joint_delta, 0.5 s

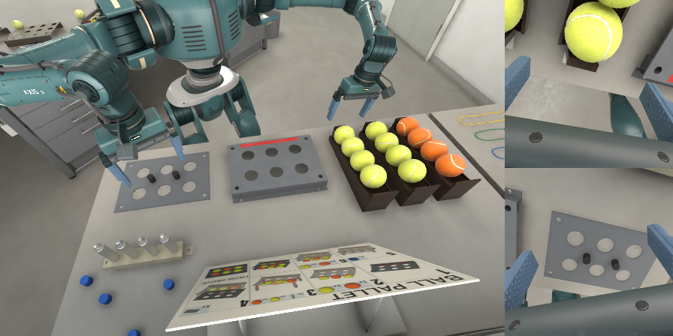R joints 105 69 -93 114 99 -98 45, 399 -318 239, 0 0 -100, 0 -100 0, 110. L joints 78 59 -85 101 92 -83 21, 444 269 110, -6 -14 -99, -34 -93 15, 110. Torso joints 399. Base. Camera 791 -307 626, -53 31 -79, 57 82 -6

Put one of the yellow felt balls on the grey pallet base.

R500500500499501499499500 L609435377487478521497500 B500500500
